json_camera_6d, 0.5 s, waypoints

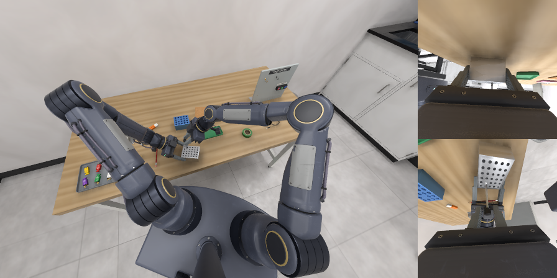R -114 6 700, -62 49 62, 14 84 -52, 27. L -137 78 788, 75 41 51, 9 -84 53, 75. Camera 738, 0 -54 -84
{"right": {"position": [-0.114, 0.006, 0.700], "rotation": [0.775, 0.240, 0.585, 0.137, 0.840, -0.525], "gripper": 0.027}, "left": {"position": [-0.137, 0.078, 0.788], "rotation": [-0.652, 0.353, 0.671, 0.094, -0.840, 0.534], "gripper": 0.075}}

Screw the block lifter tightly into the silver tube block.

{"right": {"position": [-0.114, 0.008, 0.702], "rotation": [0.816, 0.158, 0.556, 0.194, 0.832, -0.520], "gripper": 0.034}, "left": {"position": [-0.137, 0.078, 0.788], "rotation": [-0.653, 0.353, 0.670, 0.095, -0.840, 0.534], "gripper": 0.065}}
